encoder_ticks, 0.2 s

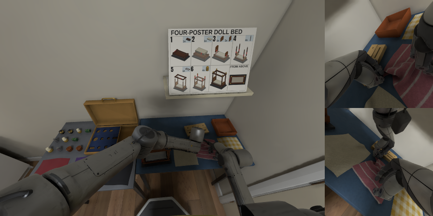R joints -17 14 1 118 19 -66 -7, 413 -369 29, -3 -1 -100, 99 13 -3, 22, tips 15 31 134, 25 70 135, 7 70 135, -11 43 71. L joints 62 -15 -105 48 31 -45 81, 544 -293 16, -1 4 -100, -86 52 3, 2, tips 17 -41 134, 26 -61 135, 7 -59 135, -11 -43 72. Torso joints 863. Base. Head -4 45. Camera 134 -8 784, 70 -5 -71, -7 -100 0
1849,2212,2054,3395,2259,1301,1973,22,15,31,134,25,70,135,7,70,135,-11,43,71,2756,1877,853,2596,2398,1532,2968,2,17,-41,134,26,-61,135,7,-59,135,-11,-43,72,863,0,0,2048,2003,2560

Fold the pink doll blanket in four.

1844,2203,2047,3386,2247,1314,1970,22,15,31,134,26,70,135,6,70,135,-11,43,71,2754,1874,851,2589,2400,1533,2965,4,17,-41,134,27,-63,137,7,-59,135,-11,-43,72,863,0,0,2048,2003,2559
